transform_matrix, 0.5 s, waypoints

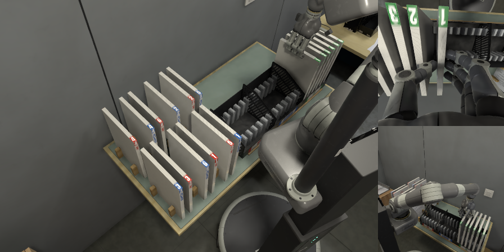R 514 -287 317, -1 4 -100, -29 96 4, 16, tips 0 -20 175, 30 19 178, 0 19 178, -30 19 177. Base. Camera -269 612 1261, 53 -23 -82, -42 -91 -2
matrix: -0.956 -0.292 -0.015 0.514 -0.293 0.955 0.039 -0.287 0.003 0.042 -0.999 0.317; gripper: 0.016; thumb: 0.000 -0.020 0.175; index: 0.030 0.019 0.178; middle: 0.000 0.019 0.178; ring: -0.030 0.019 0.177
base: 0.000 0.000 0.000

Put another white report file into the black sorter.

matrix: -0.956 -0.293 -0.016 0.512 -0.293 0.955 0.042 -0.283 0.004 0.045 -0.999 0.334; gripper: 0.018; thumb: 0.000 -0.021 0.175; index: 0.030 0.020 0.178; middle: 0.000 0.020 0.178; ring: -0.030 0.020 0.177
